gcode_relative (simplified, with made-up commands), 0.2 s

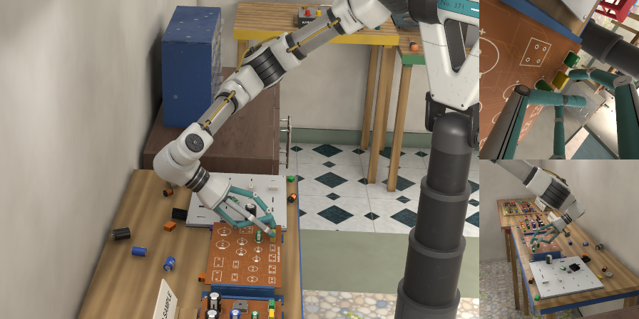R 383 -241 45, -54 58 -62, -43 44 79, 45, tips 0 37 172, 21 11 200, -23 13 200. Base. Camera 1498 844 1033, -61 -65 -45, -74 67 2

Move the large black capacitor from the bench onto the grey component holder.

G91 G1 X10.5 Y-12.8 Z13.7 A-2.9 B-5.6 C0.6 S45.2
